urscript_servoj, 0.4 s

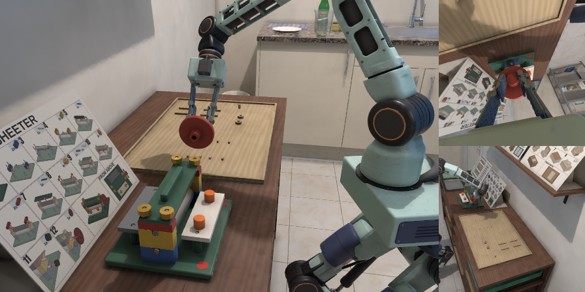R joints 55 30 18 93 31 77 -124, 474 -168 167, 20 63 -75, -96 28 -2, 30. Torso joints 240. Base. Camera 503 746 548, -8 -90 -44, -100 9 -1
servoj([0.9518, 0.5250, 0.3063, 1.6189, 0.5326, 1.3420, -2.1691])
rq_move(199)
set_torso([0.240])
set_base([0.000, 0.000, 0.0000])

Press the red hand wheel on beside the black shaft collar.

servoj([0.9461, 0.5588, 0.3219, 1.6498, 0.5744, 1.3163, -2.1755])
rq_move(223)
set_base([0.000, 0.000, -0.0003])
